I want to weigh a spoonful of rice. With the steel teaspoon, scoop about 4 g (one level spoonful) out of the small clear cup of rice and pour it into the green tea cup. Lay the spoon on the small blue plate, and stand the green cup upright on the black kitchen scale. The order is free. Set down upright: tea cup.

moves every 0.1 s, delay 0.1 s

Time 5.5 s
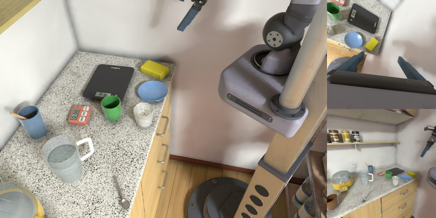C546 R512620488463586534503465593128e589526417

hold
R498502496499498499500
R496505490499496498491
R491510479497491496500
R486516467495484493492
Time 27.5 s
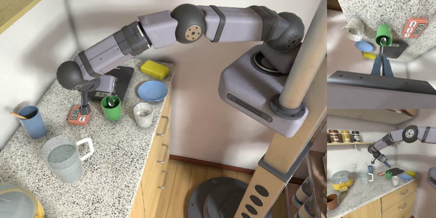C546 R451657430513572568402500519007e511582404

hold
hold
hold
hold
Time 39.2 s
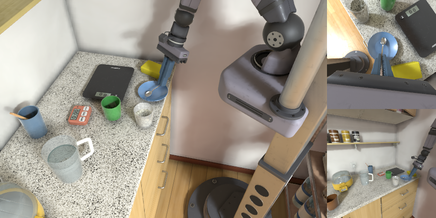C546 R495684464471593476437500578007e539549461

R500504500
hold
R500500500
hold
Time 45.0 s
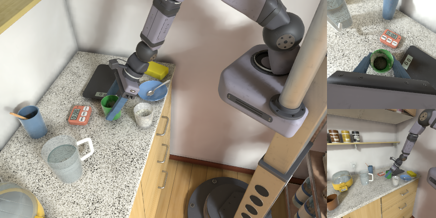C546 R445682426446582482468500595069e520557434

R497474516499503500500
R494474528499505500500
R492479539500506500500
R491487547501505500500
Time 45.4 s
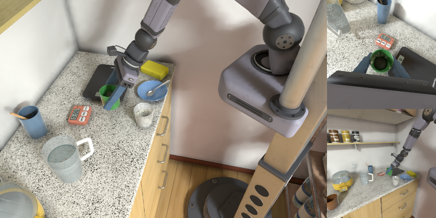C546 R443673435445582484473501596069e525551438

R491494551500505500500
R491498553500506500500
R491501553501506500500
R491505551501506500500
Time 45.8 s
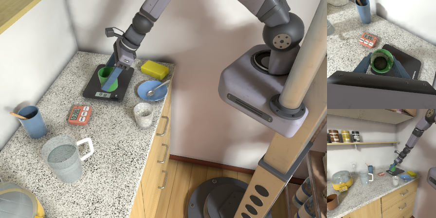C546 R438671460443582490482500598069e525555448

R493510546500505499500
R494513535500504500500
R496514524501503500500
R498511512
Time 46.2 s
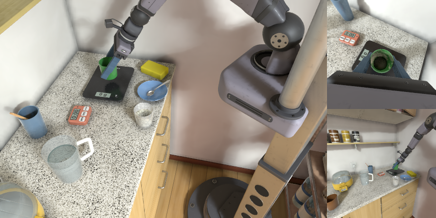C546 R436676475443582493488500599069e523563455

R500507505
hold
hold
hold
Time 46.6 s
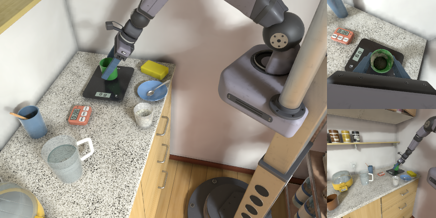C546 R436678477443582494489500599069e523564456

hold
R500501500
R499503500
R500504500
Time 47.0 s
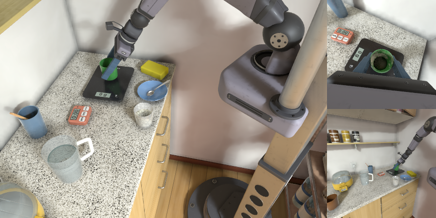C546 R435679477443582494489500599069e522565456

R500504500
R500503500
R500503500
hold
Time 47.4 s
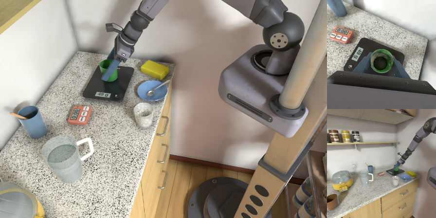C546 R435680477443582494489500599069e522566456

R500500500
hold
hold
hold
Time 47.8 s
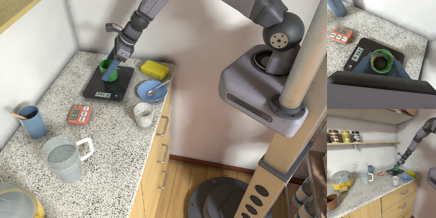C546 R435680477443582494489500599069e522566456

hold
hold
R501500499500500500517
R500500499500500501531
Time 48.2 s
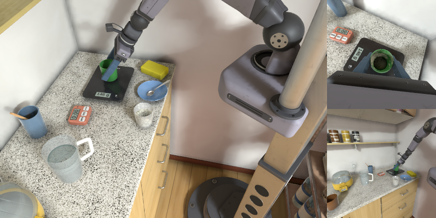C546 R435680477443582494489500599086e522566456

hold
R500500500
R501498500
R503495501
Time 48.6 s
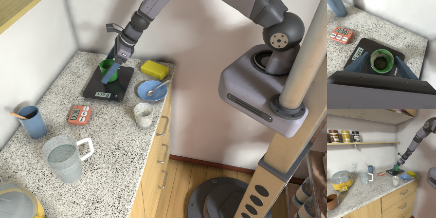C546 R436679476443582494489500599100e522565456

R509487502
R516477502500500500505
R522469502
R526464502500500499507
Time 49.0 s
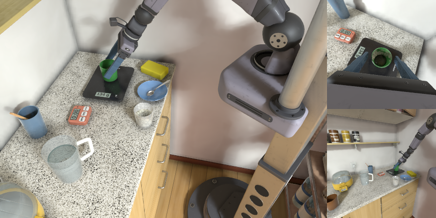C546 R443668478442581494489499599107e528557456

R527464503
R525467502
R519476502
R511485501
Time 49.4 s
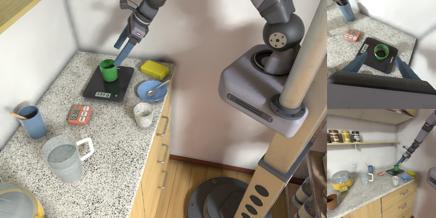C546 R452657478443582494489499599107e538545453

R505493501
hold
hold
hold
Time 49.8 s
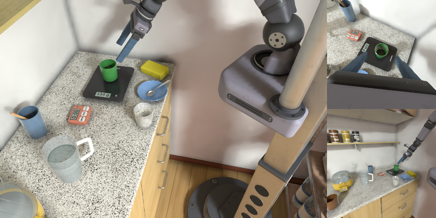C546 R453655479443582494489500599107e539544452

hold
hold
hold
hold
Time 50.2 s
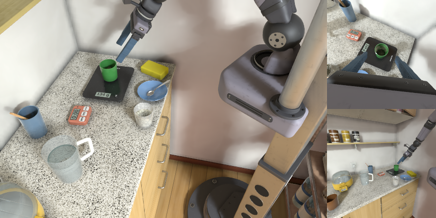C546 R453655479443582494489500599107e539544452

hold
hold
hold
hold
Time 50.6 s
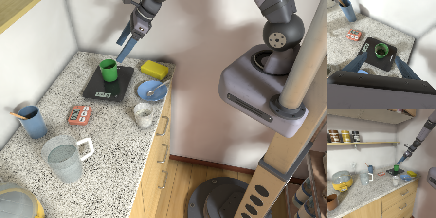C546 R453655479443582494489500599107e539544452

done
